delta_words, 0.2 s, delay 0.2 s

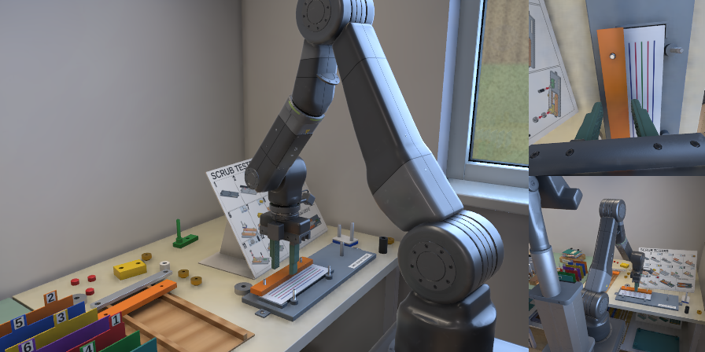R 41 459 1002, -1 100 -1, 79 0 -61, 39. Base. Camera 508, 0 24 97, 100 1 0

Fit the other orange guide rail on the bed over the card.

R left 66 up 34 near 24 tipaway 0 open 4 B500500500
